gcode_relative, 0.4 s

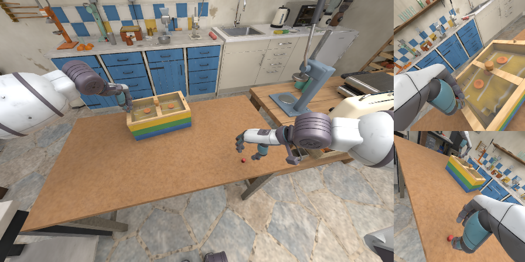R 455 -298 92, 0 0 -100, 80 60 0, 42, tips 22 26 153, 30 89 154, 6 89 154. L 795 221 158, 0 0 -100, -98 18 0, 2, tips 22 -45 153, 30 -62 153, 6 -73 155. Base. Head -12 50. Camera 207 -16 600, 63 -13 -77, -21 -98 0

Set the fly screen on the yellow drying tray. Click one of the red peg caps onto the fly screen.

T1 G91 G1 X0.0 Y0.0 Z0.0 A0.0 B0.0 C0.0 S42.0
T2 G91 G1 X-0.1 Y-0.6 Z-5.1 A0.0 B0.0 C0.0 S0.0
T2 M100 (thumb) 4.6 3.3 1.7
T2 M100 (index) -0.5 4.7 -2.9
T2 M100 (middle) -0.6 -7.5 5.2
